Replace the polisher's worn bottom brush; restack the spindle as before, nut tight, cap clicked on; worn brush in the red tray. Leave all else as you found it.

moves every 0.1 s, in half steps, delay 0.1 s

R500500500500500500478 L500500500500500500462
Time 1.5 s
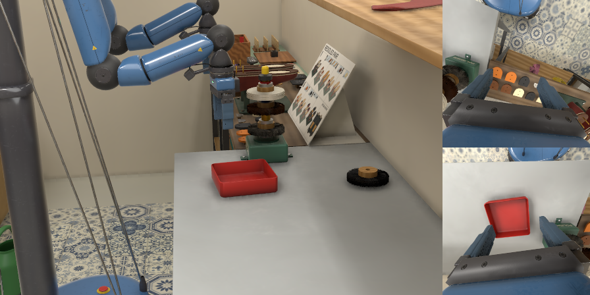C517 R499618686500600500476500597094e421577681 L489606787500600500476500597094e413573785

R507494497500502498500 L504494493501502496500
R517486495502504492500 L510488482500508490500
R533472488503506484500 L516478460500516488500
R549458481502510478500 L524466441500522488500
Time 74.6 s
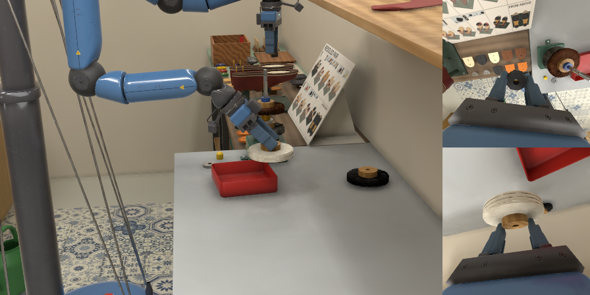C517 R532626647570571489516500599048e413579669 L539586781500600500472500404038e460540776

R500554429498526500500
R499560443498518500500
R500568457500510500500
R501568476
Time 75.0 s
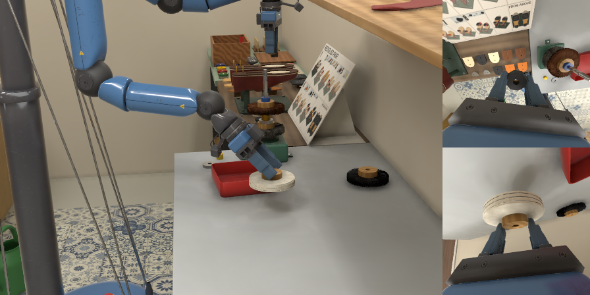C517 R531639632568570478531500595048e418579668 L539586781500600500472500404038e460540776

R500564490
R498546498
R498526500
R498510502
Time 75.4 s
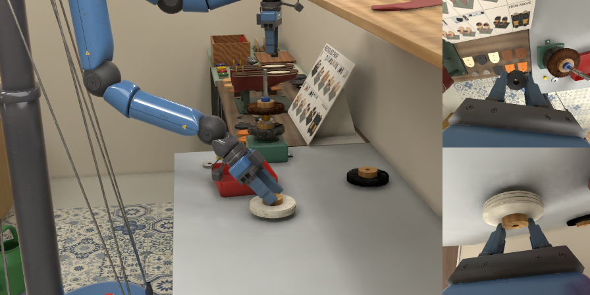C517 R532652630567570477532500595048e422579666 L539586781500600500472500404038e460540776

R498502502
hold
hold
R500500500500500500520
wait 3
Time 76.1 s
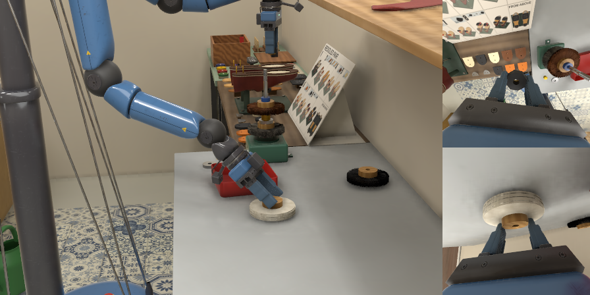C517 R531653630567570477532500595048e422579666 L539586781500600500472500404038e460540776

hold
hold
hold
hold
R498490500
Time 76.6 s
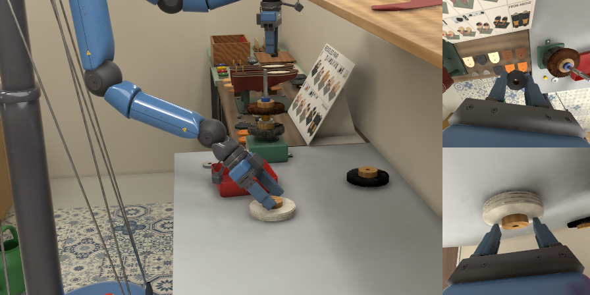C517 R531653630567570477532500595068e423579666 L539586781500600500472500404038e460540776

R496476501
R492460509
R490440518
R488440530500496500478
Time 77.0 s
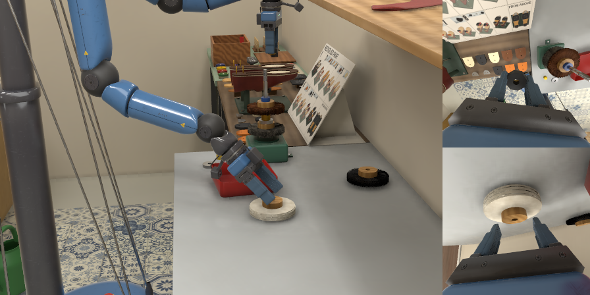C517 R530646631567570477532500595068e417579668 L539586781500600500472500404038e460540776

R490458543500488500500
R492470562500480500500
R492468582500476500500
R489466596500476500500
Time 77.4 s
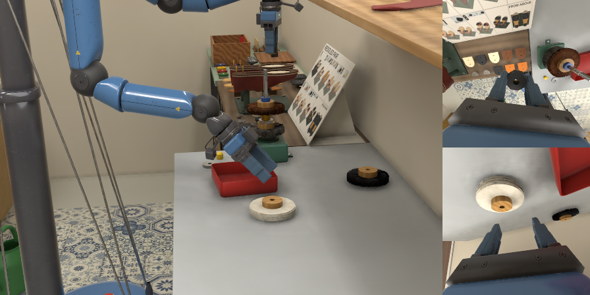C517 R528636643569571485521500598051e410579669 L539586781500600500472500404038e460540776

R487466599500474500500
R487464599502474498500
R488464602502474498500
R486466601500474500500
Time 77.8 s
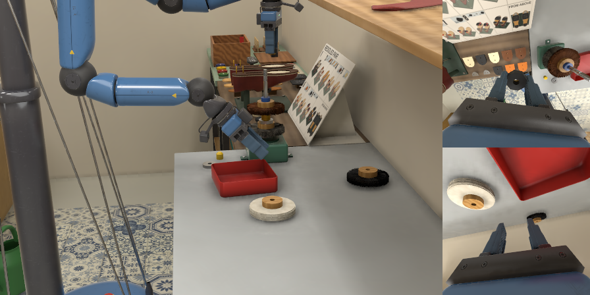C517 R526628665571570498503500600046e404578668 L539586781500600500472500404038e460540776

R487466599500474500500
R488466602502474500500
R488466602502474500500
R486464601500474500500
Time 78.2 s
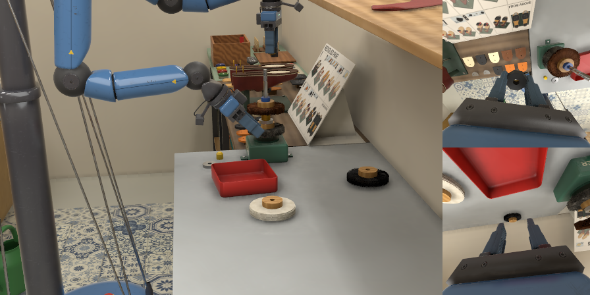C517 R523621687570570512483500599046e403578666 L539586781500600500472500404038e460540776

R486464601500474500500
R486464601502474500500
R486464601502472500500
R487470595500472500500
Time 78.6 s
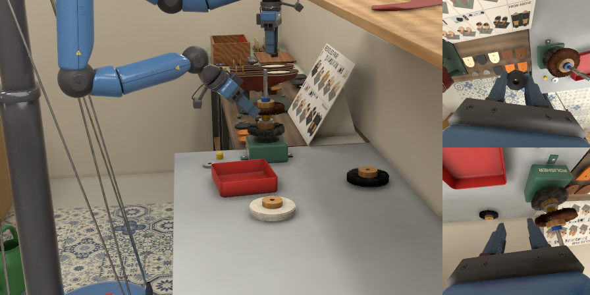C517 R520613709566571525464500593046e408578665 L539586781500600500472500404038e460540776

R494474584500474500500
R510484575502480500500
R533498570502490500500
R550510559
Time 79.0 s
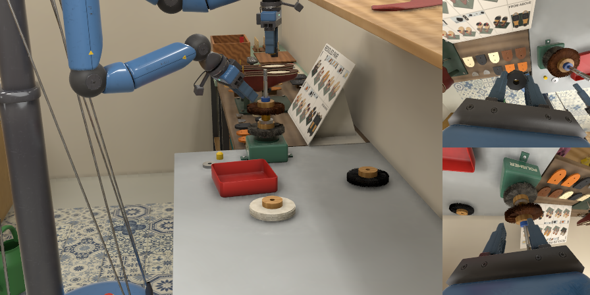C517 R521609728561571536449500586046e418579669 L539586781500600500472500404038e460540776

R556516546
R549516532
R533512521
R515506509
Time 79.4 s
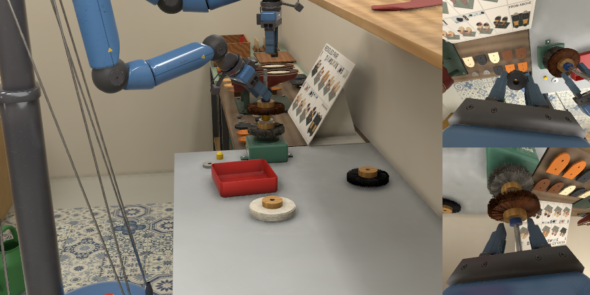C517 R532612737561571536449500586046e428578675 L539586781500600500472500404038e460540776

R504500503
L498498500
hold
R500498500500500500460
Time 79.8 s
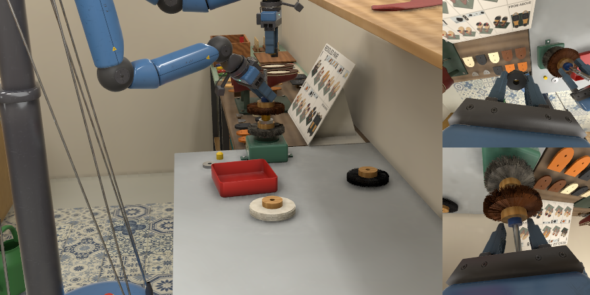C517 R533612738561571536449500586046e429578676 L539586781500600500472500404038e460540776

R500500500500500500460
R500500500500500500460
hold
hold
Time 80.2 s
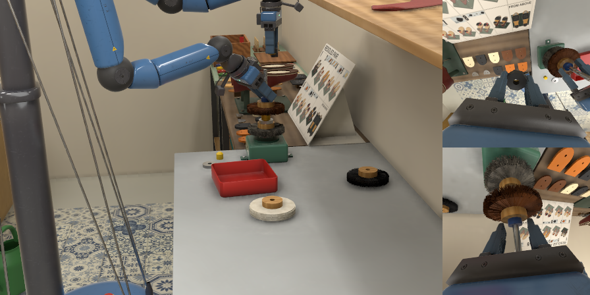C517 R534613738561571536449500586039e429578676 L539586781500600500472500404038e460540776

R498498500500500500468
hold
hold
hold
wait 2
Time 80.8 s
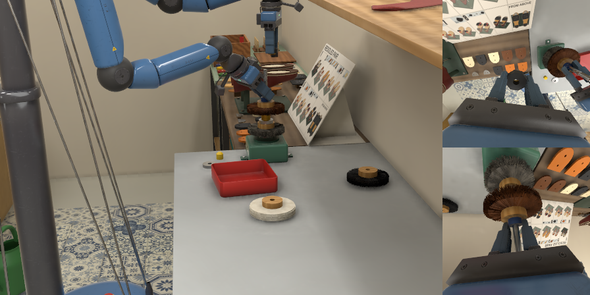C517 R533612738561571536449500586025e429578676 L539586781500600500472500404038e460540776

hold
R500484500
R500464500
R500438500
R500416500
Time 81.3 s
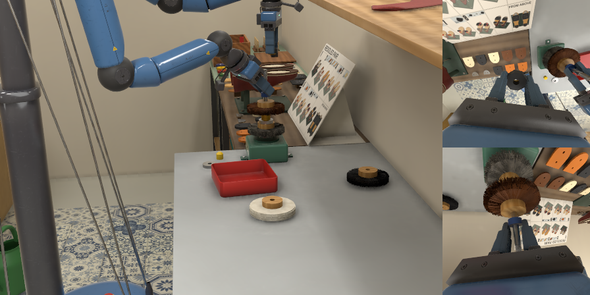C517 R534605738561571536449500586025e430577676 L539586781500600500472500404038e460540776

R500406500
R500408498
R500426492
R500448480
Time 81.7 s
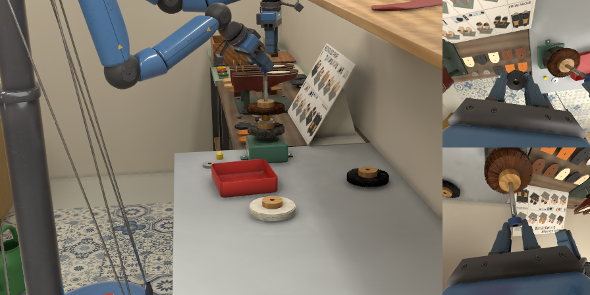C517 R533586737561571536449500586025e434576679 L539586781500600500472500404038e460540776

R499480453
R499506431500502500500
R500520427500508500500
R502526429500516498500
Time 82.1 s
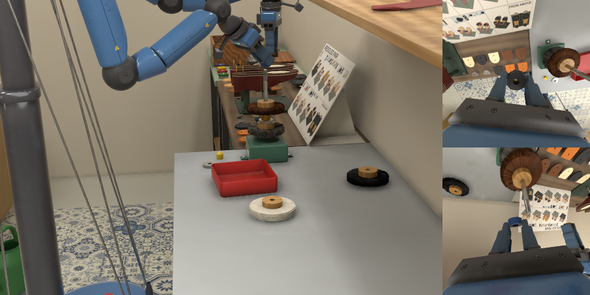C517 R533585724561571535451500587025e431577675 L539586781500600500472500404038e460540776

R501536423500522498500
R501546413500524500500
R500550406498524500500
R499550404498526500500
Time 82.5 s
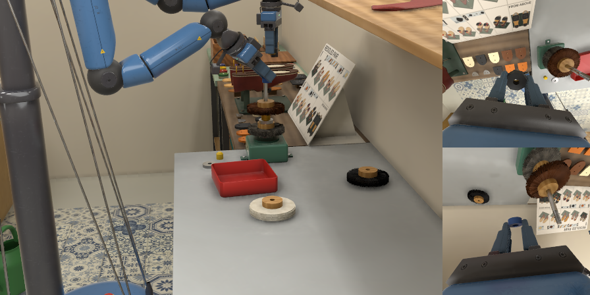C517 R533595705567570524467500594025e421579670 L539586781500600500472500404038e460540776

R499550404500526500500
R499550404500524500500
R499550404500524500500
R501550404500526500500
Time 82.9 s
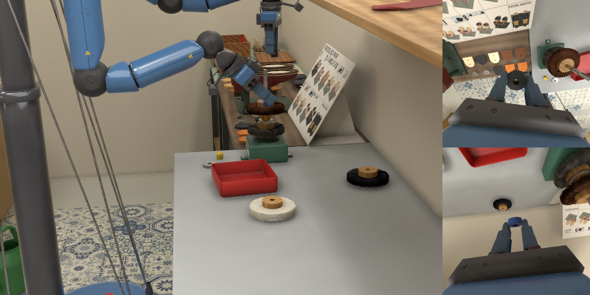C517 R533606683570570511485499599025e413579668 L539586781500600500472500404038e460540776

R499550404498526500500
R499548404498524500500
R499548404500524500500
R499548404500524500500
